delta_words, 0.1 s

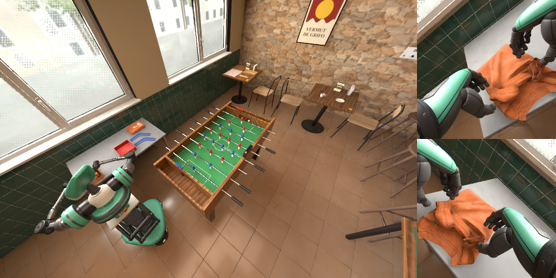R -1366 1372 783, -11 99 -8, -93 -8 35, 44, tips 15 17 124, 21 76 125, 4 76 125, -13 77 122, -28 79 109. L -1443 1375 655, 4 99 13, 72 6 -69, 44, tips 15 -17 124, 21 -76 125, 4 -76 125, -12 -76 121, -28 -79 110. Base. Camera 1436, -4 74 67, 100 6 0

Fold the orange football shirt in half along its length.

R left 3 up 12 away 2 tipnear 3 tipright 5 open 1t500500500i500500500l500500500 L left 3 up 11 away 2 tipnear 3 tipright 5t500501500i500500500m500499500r500500500l500500500 B500500500
